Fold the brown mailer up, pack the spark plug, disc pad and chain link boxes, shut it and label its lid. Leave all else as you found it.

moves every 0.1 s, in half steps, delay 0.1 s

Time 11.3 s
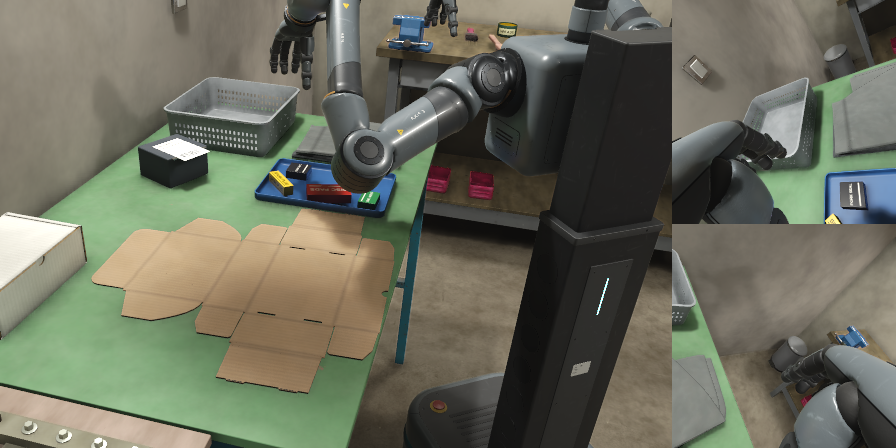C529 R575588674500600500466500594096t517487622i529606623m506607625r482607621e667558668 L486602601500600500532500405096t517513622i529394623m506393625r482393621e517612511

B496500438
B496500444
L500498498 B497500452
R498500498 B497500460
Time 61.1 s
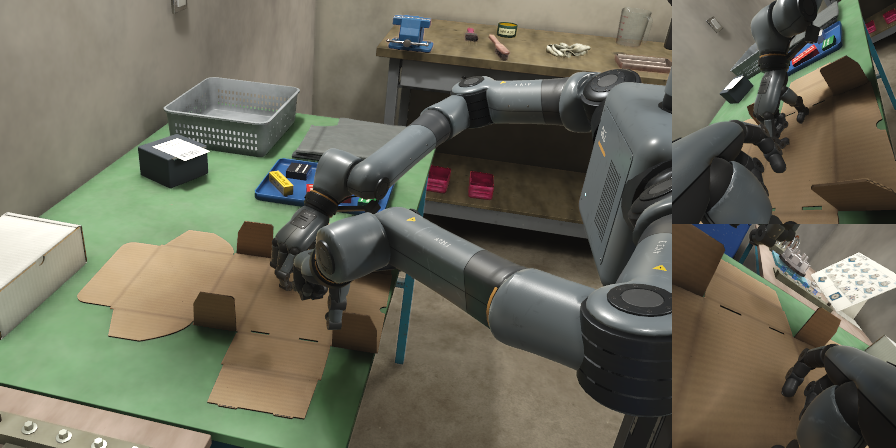C529 R491669500491599490437487424029t517516608i527578609m506544575r487540567e577606579 L501649452496599510534511407029t517485608i527422609m506457575r487460567e567585359

L431544429498500498500
Rt498497502 L431548431
L431548431496500500500
L433548433e479526517
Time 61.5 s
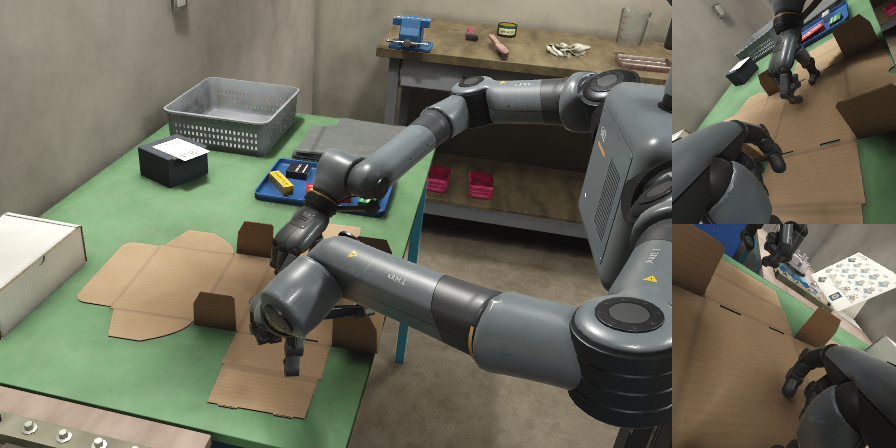C529 R491669500491599490437487424029t517515608i527578609m506544575r487540567e577606579 L485659433497600509534509406029t517485608i527422609m506457575r487460567e565591361

R500526504 L444548444
L466546470498500500500
Rt499498502 L487538491
L494520500
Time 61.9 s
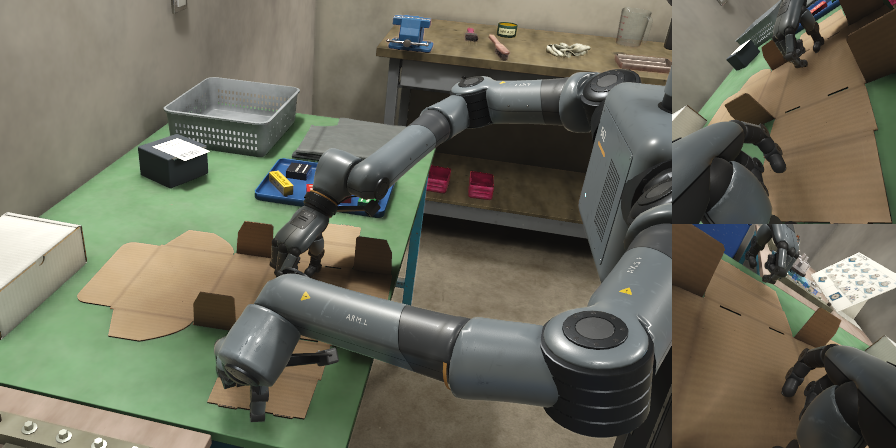C529 R491669500491599490437487424029t517515608i527578609m506544575r487540567e577606579 L478668425497600508534508406029t517485608i527422609m506457575r487460567e562596363

hold
hold
hold
L496510502
L496516504
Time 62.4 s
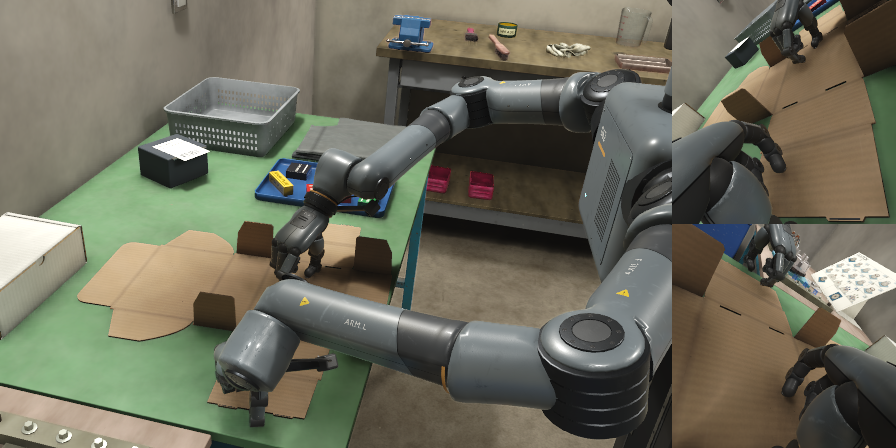C529 R491669500491599490437487424029t517515608i527578609m506544575r487540567e577606579 L478669425497600507534508406029t517485608i527422609m506457575r487460567e561597364

L496516504
L496512506
L497508510
L499506512
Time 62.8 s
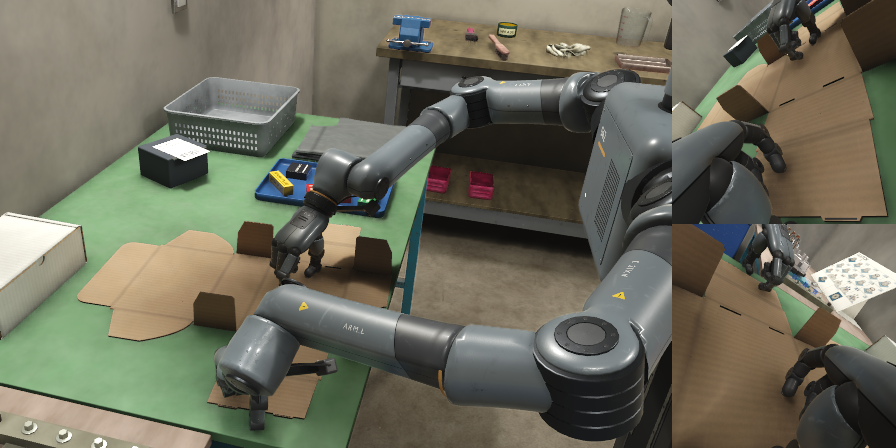C529 R491669500491599490437487424029t517515608i527578609m506544575r487540567e577606579 L478671426497600507534508406029t517485608i527422609m506457575r487460567e561598364

L499506514
L499506516
L499504516
L499504518
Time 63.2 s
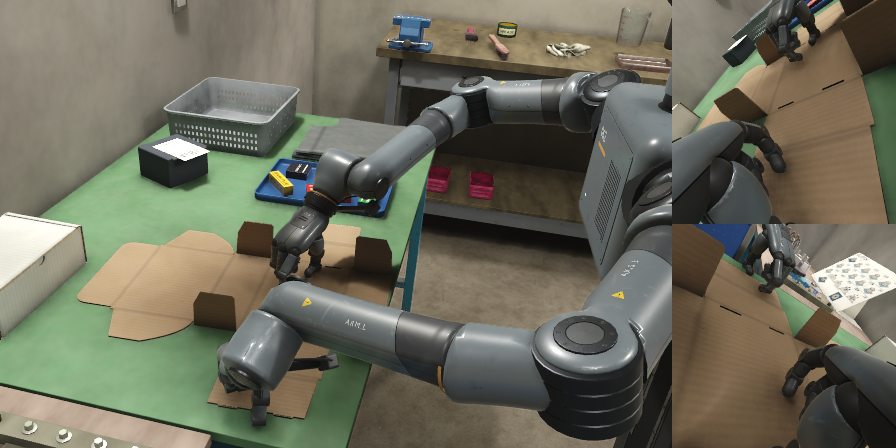C529 R491669500491599490437487424029t517515608i527578609m506544575r487540567e577606579 L478671428497600507534508406030t516486608i527422609m506457575r487460567e561598365

hold
Rt500498502
L497506514
Lt503497499
hold
L497500512
Rt500499502 L497494512504500500500t504496499
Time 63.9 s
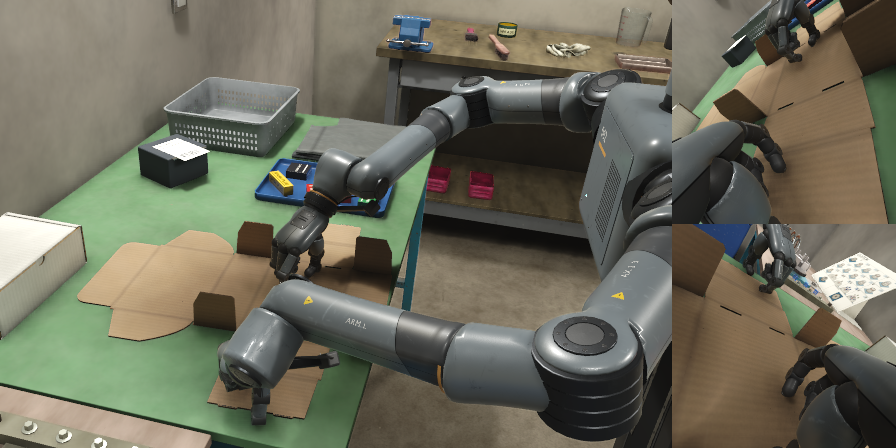C529 R491669500491599491437487424030t517515608i527578609m506544575r487540567e577606579 L478671428497600507534507406031t516487608i527422609m506457575r487460567e561598365

L499488512512500503500
L499482512518500505500t504495498
R502526504 L501478512522498506500
L501472512526498508500t504495497
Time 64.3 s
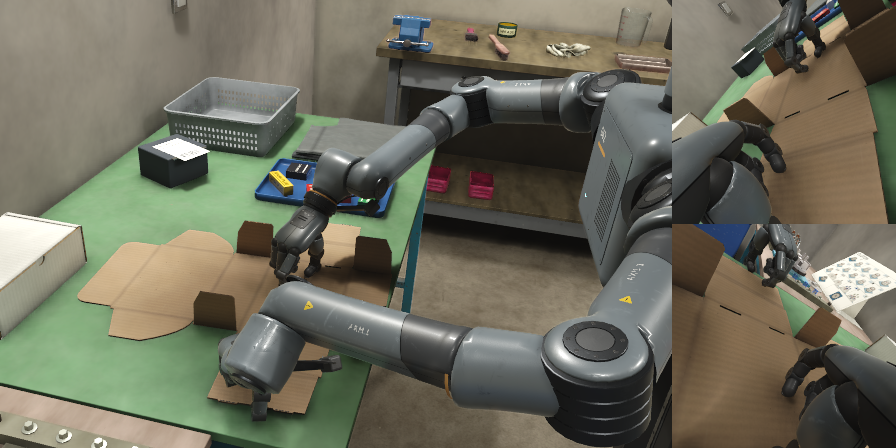C529 R491669500491599491437487424029t517515608i527578609m506544575r487540567e577606579 L478668429494599515533516407030t516486609i527422609m506457575r487460567e562598363

L501468516528500508500
L501462518528500508500t504496497e517504489
L501458518522500506500t503498499e515492489
L501456520516500505500
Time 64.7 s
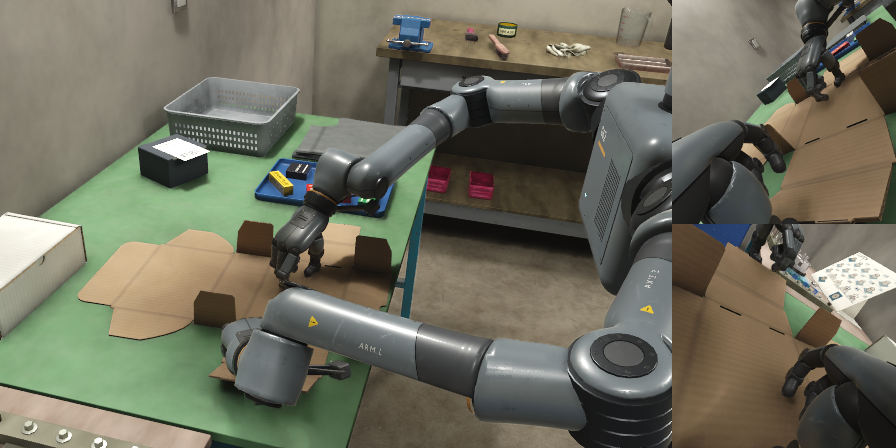C529 R491669500491599491437487424029t517515608i527578609m506544575r487540567e577605579 L479659431487593533532536412026t518482607i527422609m506457575r487460567e567599360

Rt501498503 L501474516t502500500
R500526500 Lt501501500
L498502506502500498500t501502500
Lt500502501
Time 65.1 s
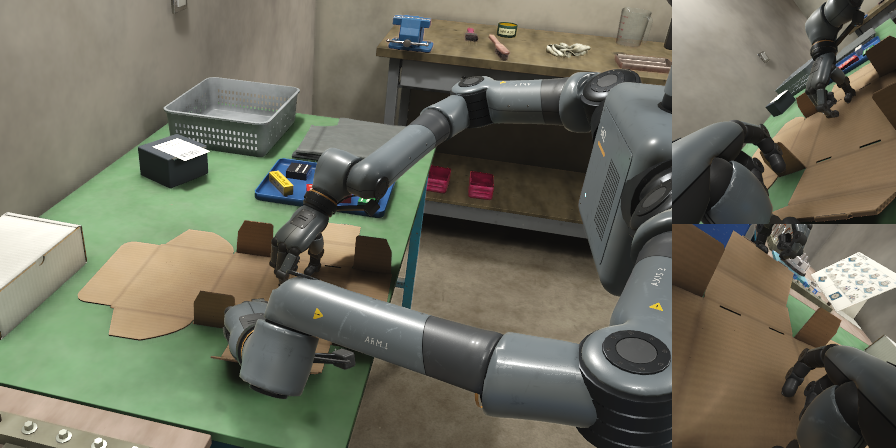C529 R491669500491599491437487424029t517515608i527578609m506544575r487540567e577606579 L479654433486592538531540414026t519482607i527422609m506457575r487460567e568597359

L498498506t500502501
L501476520
L503450536t501501500
Rt501499503 L506438551
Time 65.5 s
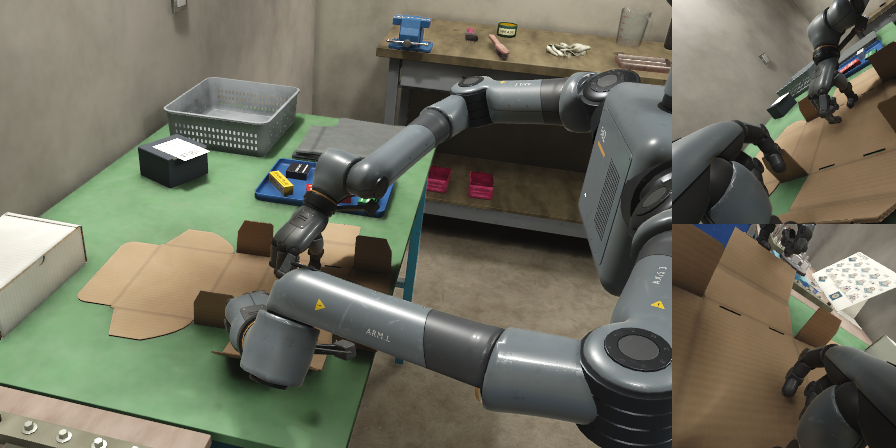C529 R490669500491599491437487424030t517515608i527578609m506544575r487540567e577606579 L480650435486591538531541414029t517485608i527422609m506457575r487460567e568596359

Rt502499502 L508438561
L509444575
L510450585e477474514
L511462593
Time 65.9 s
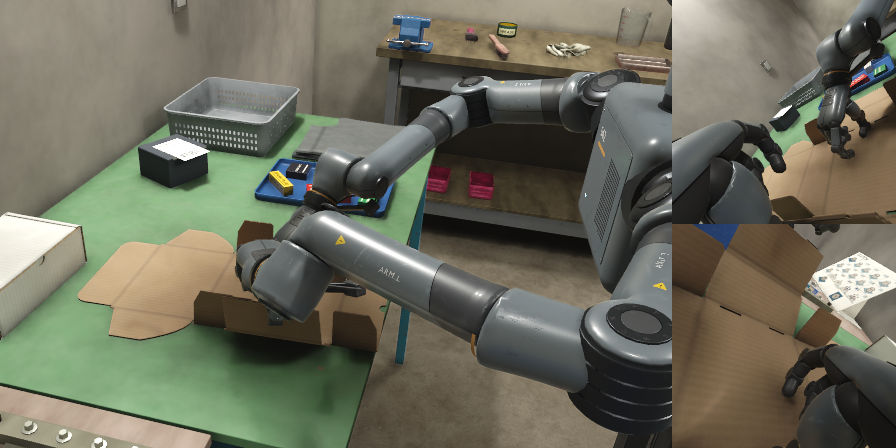C529 R490669500491599491437487424030t517515608i527578609m506544575r487540567e577606579 L482637449486591538531541414029t518485608i527422609m506457575r487460567e566591359

R502526500 L511476595
L512490591t499500500
R502526500 L508500579
Rt501499503 L504506550
